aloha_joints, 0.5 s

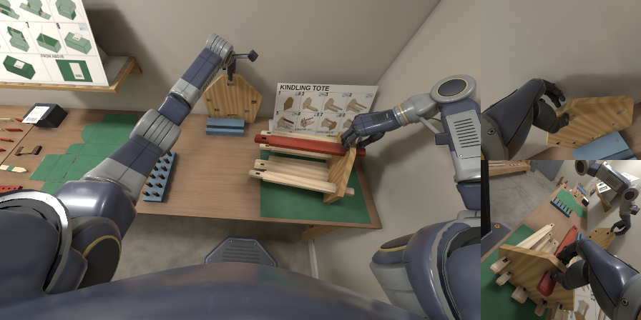R joints 68 67 -69 74 101 -99 -82, 447 -343 1127, 0 3 -100, 4 100 3, 12, tips 18 34 124, 25 62 126, 7 59 125, -10 42 56, -22 42 51. L joints 1 70 -41 37 17 -54 29, 774 84 1143, 20 0 -98, -98 0 -20, 22, tips 16 -29 122, 23 -71 124, 6 -62 122, -10 -40 64, -21 -39 58. Torso joints 760. Base. Head 4 60. Camera 96 4 1604, 50 3 -87, 6 -100 0
[0.012, 1.215, -0.717, 0.654, 0.302, -0.950, 0.500, 0.23, 0.016, -0.029, 0.122, 0.023, -0.071, 0.124, 0.006, -0.062, 0.122, -0.010, -0.040, 0.064, -0.021, -0.039, 0.058, 1.190, 1.175, -1.201, 1.285, 1.765, -1.727, -1.429, 0.12, 0.018, 0.034, 0.124, 0.025, 0.062, 0.126, 0.007, 0.059, 0.125, -0.010, 0.042, 0.056, -0.022, 0.042, 0.051, 0.760, 0.000, 0.000, 0.000, 0.061, 1.048]

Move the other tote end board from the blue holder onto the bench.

[-0.009, 1.239, -0.707, 0.586, 0.329, -0.943, 0.470, 0.45, 0.015, -0.019, 0.125, 0.023, -0.073, 0.125, 0.006, -0.081, 0.126, -0.010, -0.040, 0.066, -0.021, -0.039, 0.059, 1.186, 1.170, -1.209, 1.269, 1.760, -1.731, -1.445, 0.01, 0.019, 0.063, 0.111, 0.021, 0.043, 0.118, 0.005, 0.045, 0.117, -0.010, 0.043, 0.056, -0.021, 0.041, 0.052, 0.759, 0.000, 0.000, 0.001, 0.058, 1.047]
